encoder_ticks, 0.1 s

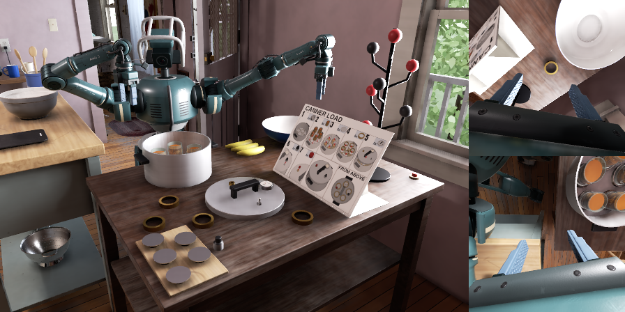R joints 135 50 -83 119 138 -109 -40, 265 -182 274, 0 -1 -100, 87 49 -1, 72. L joints 136 48 -129 28 -75 115 25, 442 592 287, 0 1 -100, -79 62 0, 84. Torso joints 242. Base. Camera 1779 -194 638, -88 27 -39, 29 96 0
3587,2612,1099,3397,3617,806,1592,72,3597,2598,584,2367,1192,3351,2329,84,242,0,0,2048

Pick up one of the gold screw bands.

3587,2613,1099,3397,3616,806,1591,72,3597,2598,584,2368,1192,3351,2330,84,242,-2,9,2045
